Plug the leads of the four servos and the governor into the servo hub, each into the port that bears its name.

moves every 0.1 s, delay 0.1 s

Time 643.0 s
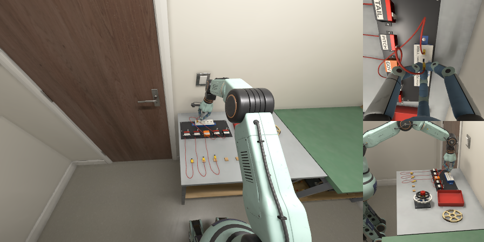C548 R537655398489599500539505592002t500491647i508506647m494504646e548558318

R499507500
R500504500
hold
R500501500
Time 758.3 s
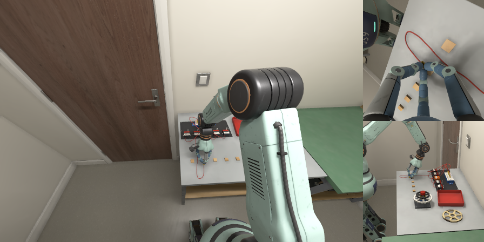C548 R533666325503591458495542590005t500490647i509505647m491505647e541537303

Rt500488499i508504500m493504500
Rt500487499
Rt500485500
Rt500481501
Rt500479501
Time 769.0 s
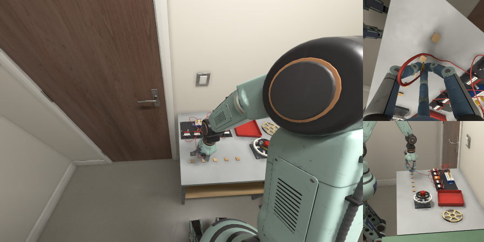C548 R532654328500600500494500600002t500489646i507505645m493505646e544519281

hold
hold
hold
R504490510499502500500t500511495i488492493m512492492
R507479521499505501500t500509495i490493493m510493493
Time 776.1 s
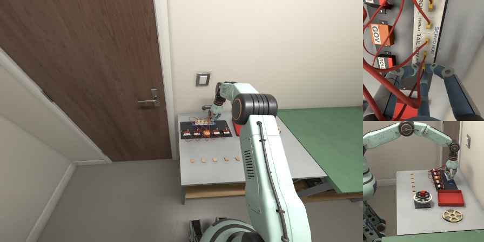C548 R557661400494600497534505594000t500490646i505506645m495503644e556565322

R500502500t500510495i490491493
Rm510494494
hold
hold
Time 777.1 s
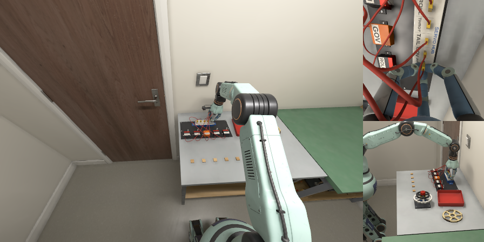C548 R557660400494600497534505594000t500490646i505506645m495503644e556564322

R502500500t500508496i492492494m508495495
Rt500507497i494494496m506497497
hold
hold
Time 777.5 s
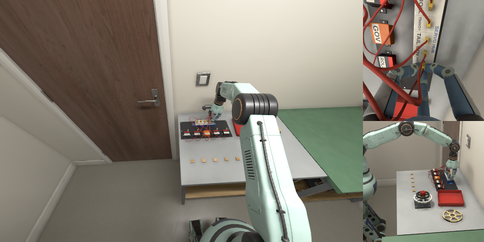C548 R557660400494600497535505594000t500490646i506506645m495503645e556564321

Rm506496496
hold
hold
R501500500
hold
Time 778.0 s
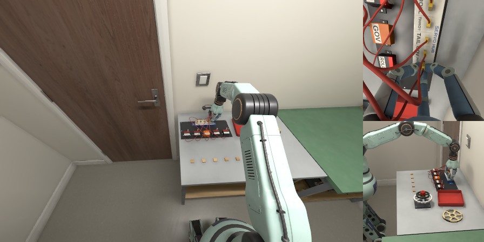C548 R557660400494600497535505594000t500490646i506506645m495503645e556564321

R501500501
hold
R501502500
hold
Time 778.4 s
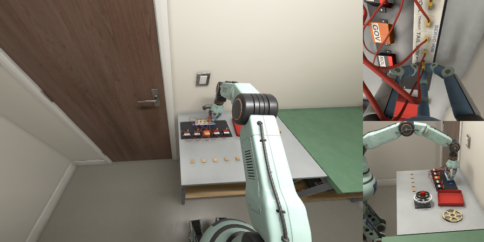C548 R557660400494600497535505594000t500489646i506506645m495503645e557564322

R500503500
Rt500509496i492493495m508496496
R500503500t500510495i490492494m509495495
Rt500511494i489491492m510494493
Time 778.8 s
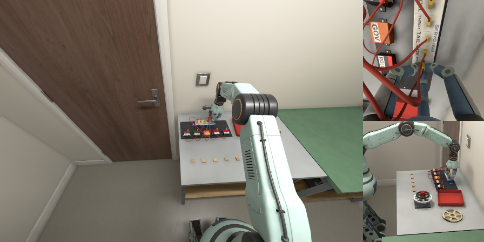C548 R558660400494600497535505594000t500490646i506506645m495503645e557565322

hold
hold
Ri489491493
hold
hold
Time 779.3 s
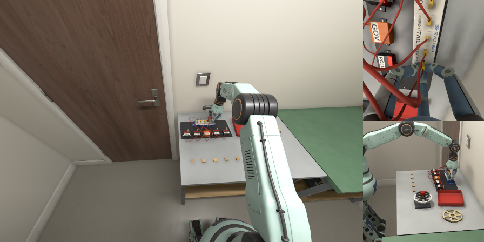C548 R558661400494600497535505594000t500490646i505506645m495503644e557565322

Rt500515492i484488488m515491489
Rt500517491i482487487m517490488
R499503500
R499505500i483487487
R500506500
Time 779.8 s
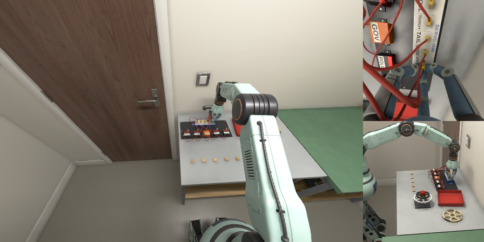C548 R558661400494600497535505594000t500490646i505506645m496502644e557565322

R499507500
R499509501
R499509501
R499508500
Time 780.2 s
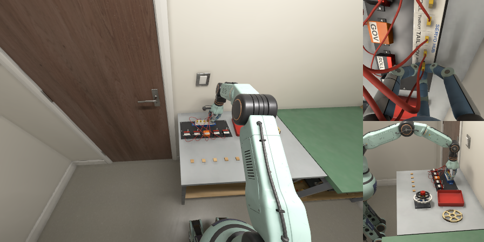C548 R558662400494600497535505594000t500490646i505506645m496502644e557565322

hold
hold
hold
hold
R498508501
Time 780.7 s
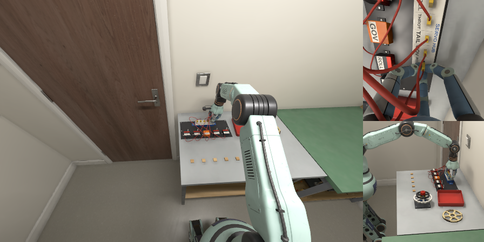C548 R558662400494600497534505594000t500490646i504506645m496502644e557565322

R497508501
R497509501
R497509501
R497510500
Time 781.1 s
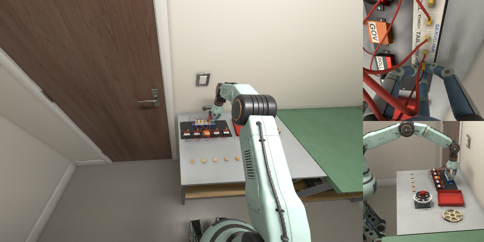C548 R557662401494600497534505594000t500491646i504506645m496502644e556566323

R497511500
hold
hold
hold
hold
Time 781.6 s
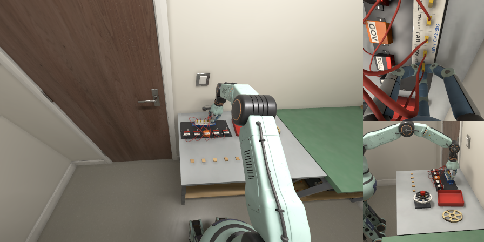C548 R557662401494600497534505594000t500491646i504506644m496502644e556566323

hold
R497508501
R498506500
R498505500
R498503500
R498502500
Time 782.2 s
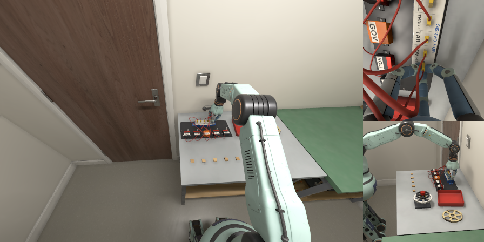C548 R558662400494600497534505594000t500491646i504506644m496502644e557565322

R499502500
hold
hold
hold
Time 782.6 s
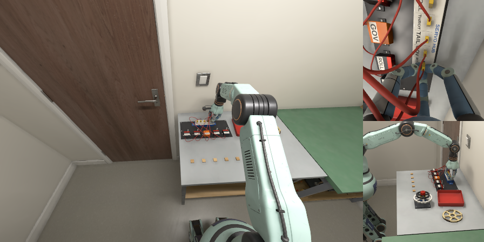C548 R558662400494600497535505594000t500490646i504506645m496502644e557565322

hold
hold
R499501501
R499500501
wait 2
Rm516491488
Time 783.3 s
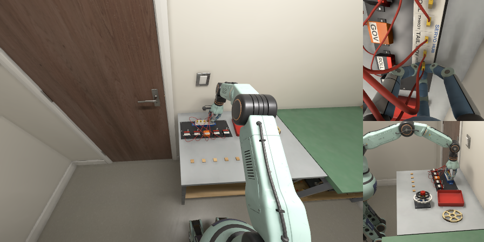C548 R557661400494600497535505594000t500490646i504506645m496502644e557565322

Rt500511494i490491492m510495493
Rt500501498i501497498m498501499
Rt500495500i508501501m491505502
Rt500494500i509502502m490506503
Ri509502503
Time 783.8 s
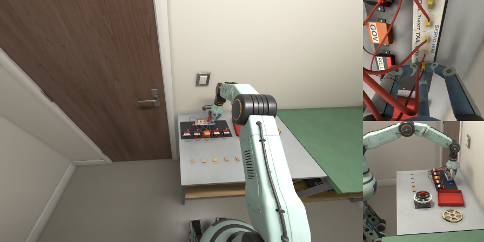C548 R557661400494600497535505594006t500487646i508506645m492504645e557565322

Ri504501501m497503501
Rt500500501m499501500
R500499499500498500500t500501500i499500500
R499493499501492500500
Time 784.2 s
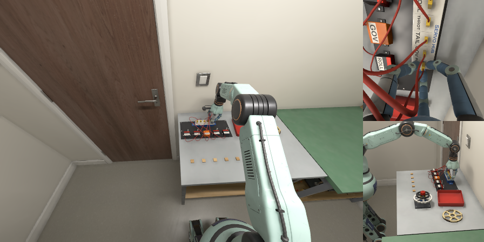C548 R557661400494600497534505594016t500484647i514508647m486508646e557565322

R498488500501487499500
R497489500501486498500
R497494500502487498500
R497496500502488498500
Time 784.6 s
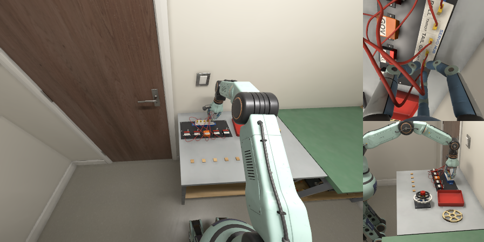C548 R556657400496600498517503599015t500485646i513508647m486508646e556563321

R498496500501488498500
R498496500501487498500
R497496500501489498500
R498497500501494499500
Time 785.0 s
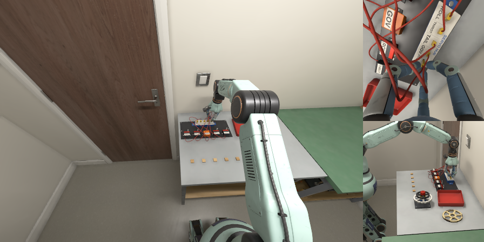C548 R555656400499600500498500600015t500485646i513508647m486508646e554560320

R500500500500498500500
hold
hold
hold
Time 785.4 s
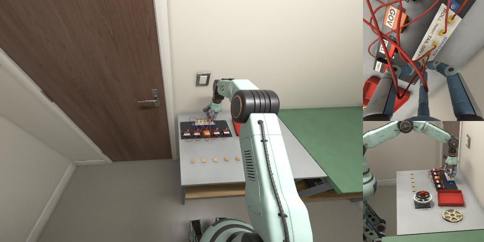C548 R555655400500600500494500600015t500485646i513508647m486508646e554560319

Rt500504500i495497500m504498500
R501500500
Rt500504500i495497499m504497500
R501500499t500505500i495497499m504497500
R501501499i495497500m504497500
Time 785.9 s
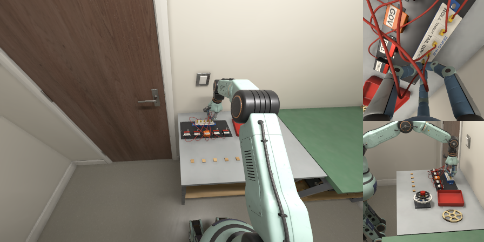C548 R556655400500600500494500600006t500489646i509505647m490506647e554560319

R500502500t500505500m505498500
R499504500t500505500i495497500m505497500
R499506500t500506499i494496499m506497499
R499507500t500507499m506496499
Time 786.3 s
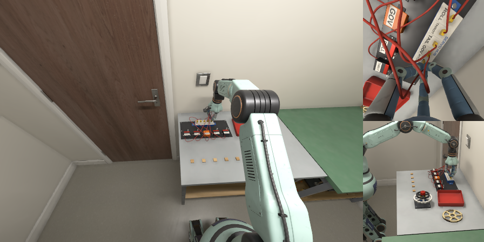C548 R556656400500600500494500600000t500493647i506504648m493505648e554560320

R499508500t500504498i494496497m505496497
R499509500t500509495i488492492m511492493
R499511499t500514492i483489488m516489489
R499512499i482489488m517489489
